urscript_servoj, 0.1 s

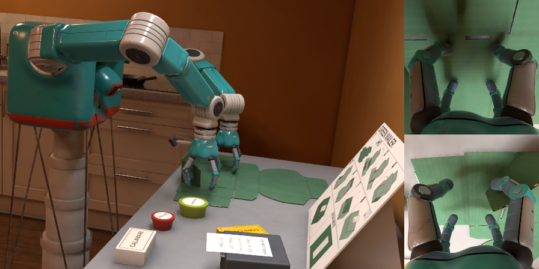R joints 94 50 -111 98 99 -52 18, 464 -212 38, 0 4 -100, 74 67 3, 75, tips 0 -44 123, 46 0 123, 0 44 123, -45 0 123. L joints 86 18 -95 60 97 -68 -80, 520 46 15, 0 0 -100, 75 67 0, 76, tips 0 45 123, 45 0 123, 0 -45 123, -47 0 123. Torso joints 435. Base. Camera 547 -1447 433, -7 98 -21, 99 9 9
servoj([1.6359, 0.8711, -1.9455, 1.7033, 1.7346, -0.9110, 0.3130]) # right
rq_move(103) # right
set_thumb([0.000, -0.044, 0.123]) # right
set_index([0.046, 0.000, 0.123]) # right
set_middle([0.000, 0.044, 0.123]) # right
set_ring([-0.045, 0.000, 0.123]) # right
servoj([1.5063, 0.3100, -1.6619, 1.0532, 1.6989, -1.1894, -1.3956]) # left
rq_move(100) # left
set_thumb([0.000, 0.045, 0.123]) # left
set_index([0.045, 0.000, 0.123]) # left
set_middle([0.000, -0.045, 0.123]) # left
set_ring([-0.047, 0.000, 0.123]) # left
set_torso([0.435])
set_base([0.000, 0.000, 0.0000])

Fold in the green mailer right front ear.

servoj([1.6458, 0.7707, -1.9361, 1.5983, 1.7872, -0.9238, 0.3004]) # right
rq_move(102) # right
set_index([0.045, 0.000, 0.123]) # right
set_middle([0.000, 0.045, 0.123]) # right
servoj([1.4841, 0.2821, -1.6763, 1.0158, 1.6894, -1.1781, -1.4071]) # left
rq_move(99) # left
set_index([0.038, 0.000, 0.124]) # left
set_middle([0.000, -0.046, 0.123]) # left
set_ring([-0.058, 0.000, 0.124]) # left
set_base([0.000, 0.000, -0.0001])
